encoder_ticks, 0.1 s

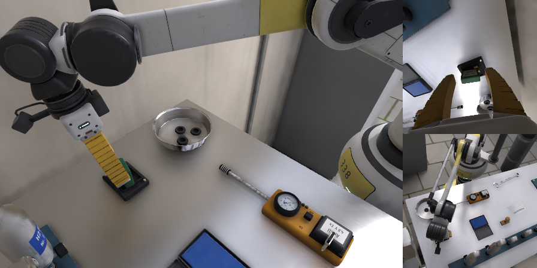R joints -6 65 98 1 104 155, 746 79 64, -24 0 -97, 51 -85 -12, 74. Torso joints 109. Camera 591 448 492, -4 -73 -68, -100 4 2
1982,2789,3162,2064,3229,3807,74,109

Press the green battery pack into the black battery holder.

1980,2779,3198,2062,3223,3808,74,109
